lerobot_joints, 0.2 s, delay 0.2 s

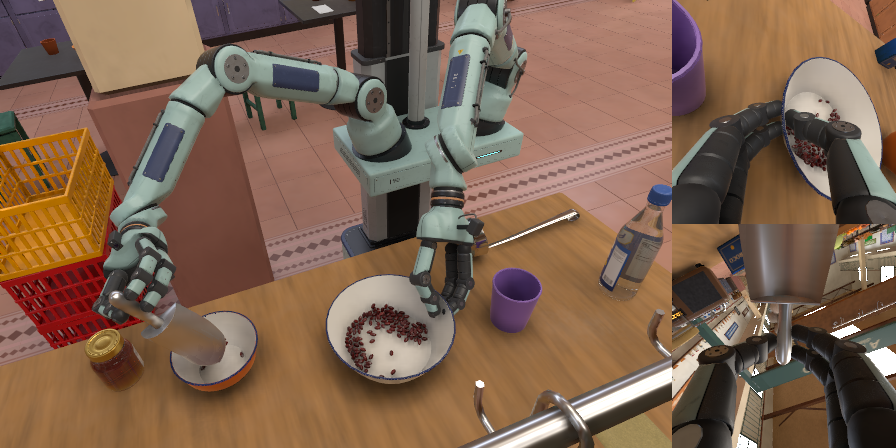R joints 68 40 12 71 -58 -77 3, 635 -810 218, 99 1 15, -8 88 47, 14, tips 0 -19 176, 15 16 177, -15 19 178. L joints -56 67 -24 71 -14 16 152, 701 -335 55, 60 -38 -70, 3 -87 50, 0, tips 0 10 176, 15 -8 177, -15 -9 177. Torso joints 391. Camera 1137 -629 683, -74 20 -64, 33 94 -9
{"right_j1.pos": 68.5, "right_j2.pos": 39.6, "right_j3.pos": 12.1, "right_j4.pos": 71.2, "right_j5.pos": -57.6, "right_j6.pos": -76.6, "right_j7.pos": 3.1, "right_grip.pos": 9, "right_thumb_x.pos": 0.0, "right_thumb_y.pos": -19.1, "right_thumb_z.pos": 176.1, "right_index_x.pos": 15.2, "right_index_y.pos": 16.5, "right_index_z.pos": 177.5, "right_middle_x.pos": -15.2, "right_middle_y.pos": 18.8, "right_middle_z.pos": 178.2, "left_j1.pos": -56.4, "left_j2.pos": 66.8, "left_j3.pos": -23.5, "left_j4.pos": 71.3, "left_j5.pos": -14.1, "left_j6.pos": 16.2, "left_j7.pos": 152.5, "left_grip.pos": 0, "left_thumb_x.pos": 0.0, "left_thumb_y.pos": 10.5, "left_thumb_z.pos": 175.6, "left_index_x.pos": 15.2, "left_index_y.pos": -8.0, "left_index_z.pos": 176.9, "left_middle_x.pos": -15.2, "left_middle_y.pos": -9.2, "left_middle_z.pos": 177.1, "t1.pos": 391.1}

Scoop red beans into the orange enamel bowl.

{"right_j1.pos": 75.6, "right_j2.pos": 42.5, "right_j3.pos": 19.6, "right_j4.pos": 78.8, "right_j5.pos": -43.8, "right_j6.pos": -86.3, "right_j7.pos": -4.9, "right_grip.pos": 0, "right_thumb_x.pos": 0.0, "right_thumb_y.pos": 8.1, "right_thumb_z.pos": 163.1, "right_index_x.pos": 15.2, "right_index_y.pos": -9.1, "right_index_z.pos": 164.9, "right_middle_x.pos": -15.2, "right_middle_y.pos": -5.7, "right_middle_z.pos": 167.0, "left_j1.pos": -56.4, "left_j2.pos": 66.8, "left_j3.pos": -23.6, "left_j4.pos": 71.4, "left_j5.pos": -14.0, "left_j6.pos": 15.9, "left_j7.pos": 152.6, "left_grip.pos": 0, "left_thumb_x.pos": 0.0, "left_thumb_y.pos": -17.3, "left_thumb_z.pos": 158.8, "left_index_x.pos": 15.2, "left_index_y.pos": 12.9, "left_index_z.pos": 166.0, "left_middle_x.pos": -15.2, "left_middle_y.pos": 10.2, "left_middle_z.pos": 168.0, "t1.pos": 391.1}
